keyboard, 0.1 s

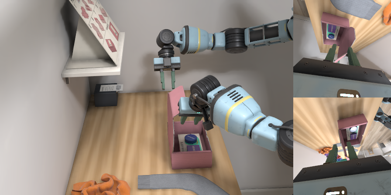R 59 725 1580, 2 82 -58, 100 -1 3, 30. L 115 695 1226, -18 81 56, -98 -14 -11, 36. Base. Camera 1716, -2 44 90, 100 5 0

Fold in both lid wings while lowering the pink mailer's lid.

L> a13 f9 s4 e2 l2
